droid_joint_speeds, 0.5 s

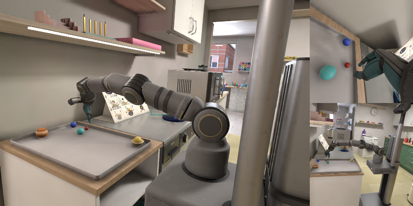R joints -11 68 -40 39 8 53 35, 692 -102 67, -9 -13 -99, 78 -63 1, 10, tips 13 23 105, 13 55 105, 6 37 62. Torso joints 525. Base. Camera -47 571 348, 46 -87 -18, -88 -48 5

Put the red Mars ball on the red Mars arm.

[-0.24, 0.13, -0.16, 0.12, -0.44, -0.37, -0.61, 0.77, 0.000, -0.006, 0.000, 0.000, 0.007, 0.000, 0.000, 0.000, 0.000, 0.000, 0.000, 0.000, 0.000]
